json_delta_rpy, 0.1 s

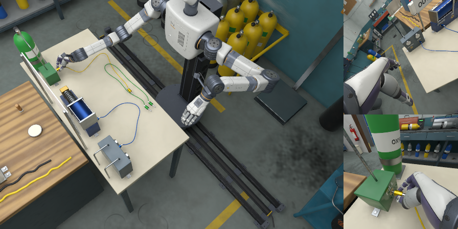R 733 -469 55, 64 -1 -77, -1 -100 0, 2, tips 14 35 123, 16 61 125, 7 45 63, -10 43 56, -22 42 51. L 399 419 318, 0 0 -100, -100 0 0, 96, tips 15 12 123, 21 -106 124, 4 -106 125, -13 -107 122, -28 -104 102. Base. Camera 970 803 1567, -35 -32 -88, -75 65 6

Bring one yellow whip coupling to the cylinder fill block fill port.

{"right": {"position": {"x": -1.6, "y": -1.5, "z": 0.1}, "grip": 0.00, "thumb": {"thumb_x": -3.0, "thumb_y": -16.5, "thumb_z": 12.0}, "index": {"index_x": -4.0, "index_y": 17.2, "index_z": 14.0}}}
